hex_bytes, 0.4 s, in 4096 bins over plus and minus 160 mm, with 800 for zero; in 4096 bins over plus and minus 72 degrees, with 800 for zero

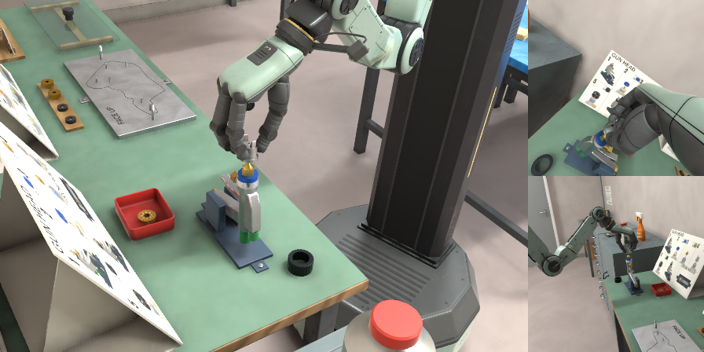R 3 523 785, -7 99 -9, -86 -11 -51, 19, tips 20 36 148, 31 73 150, 9 75 150, -14 52 67. Base. Camera 747, 3 60 80, 100 -5 0

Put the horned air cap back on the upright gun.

7FD7F28598977C67F3F6B800800800800800800800800800800800800800800800
